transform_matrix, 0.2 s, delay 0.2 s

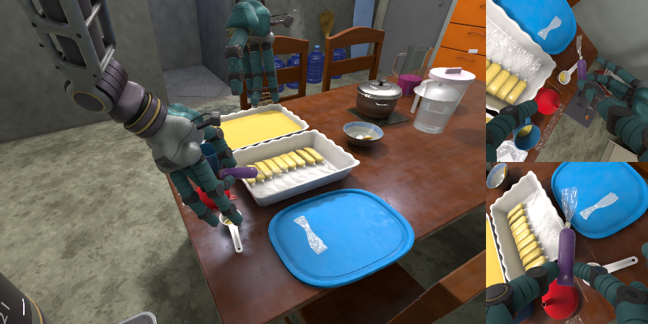R 641 142 196, 62 1 -78, -46 -81 -37, 19, tips 0 -27 232, 37 131 229, 0 21 234, -37 124 232. L 766 275 339, -30 -49 -82, -66 -51 55, 100, tips 0 66 232, 37 -161 210, 0 -62 234, -37 -161 210. Camera 462 -353 619, 33 73 -60, 90 -43 -3
right matrix: 0.632 -0.460 0.624 0.641 -0.593 -0.805 0.007 0.142 0.499 -0.375 -0.781 0.196; gripper: 0.019; thumb: 0.000 -0.027 0.232; index: 0.037 0.131 0.229; middle: 0.000 0.021 0.234; ring: -0.037 0.124 0.232
left matrix: 0.690 -0.658 -0.301 0.766 -0.703 -0.511 -0.495 0.275 0.172 0.553 -0.815 0.339; gripper: 0.100; thumb: 0.000 0.066 0.232; index: 0.037 -0.161 0.210; middle: 0.000 -0.062 0.234; ring: -0.037 -0.161 0.210

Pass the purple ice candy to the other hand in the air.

right matrix: 0.437 -0.536 0.722 0.681 -0.759 -0.651 -0.025 0.200 0.484 -0.537 -0.691 0.230; gripper: 0.005; thumb: 0.000 -0.010 0.225; index: 0.037 0.125 0.232; middle: 0.000 -0.006 0.223
left matrix: 0.646 -0.684 -0.340 0.755 -0.733 -0.431 -0.527 0.220 0.214 0.589 -0.779 0.293; gripper: 0.099; thumb: 0.000 0.065 0.232; index: 0.037 -0.165 0.205; middle: 0.000 -0.063 0.235; ring: -0.037 -0.165 0.205
